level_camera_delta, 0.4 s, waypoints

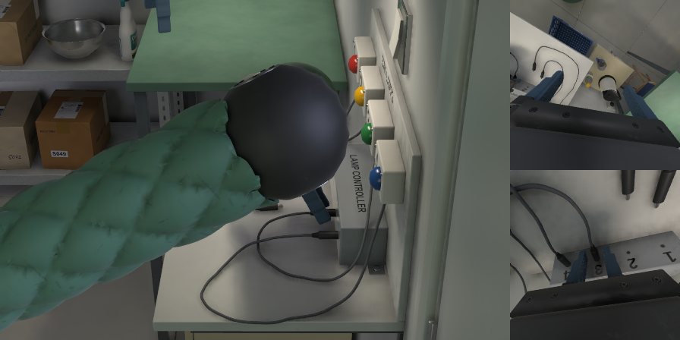R 93 749 1110, 45 89 -1, 2 0 100, 30. L -176 525 1383, 0 100 0, -29 0 96, 110. Camera 789, -1 52 85, 100 2 0

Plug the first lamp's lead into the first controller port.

R471476515500500500500 L500500500500500500500
